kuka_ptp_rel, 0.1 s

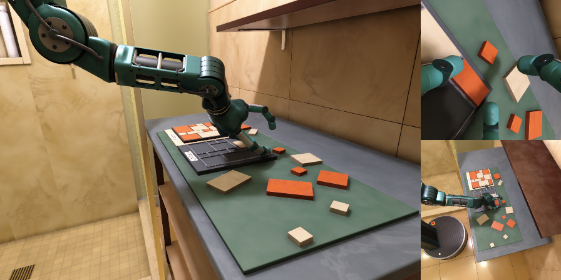R joints 20 19 60 44 -65 18, 617 -93 59, 78 -11 -61, 19 -90 40, 62, tips 0 -40 152, 34 20 153, -34 20 153. Torso joints 812. Base. Camera 212 -599 271, 42 85 -31, 89 -46 -5

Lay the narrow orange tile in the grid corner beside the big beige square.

PTP_REL {A1 1.38, A2 -0.54, A3 1.97, A4 0.01, A5 -3.19, A6 -1.24}
GRIP(66.2)
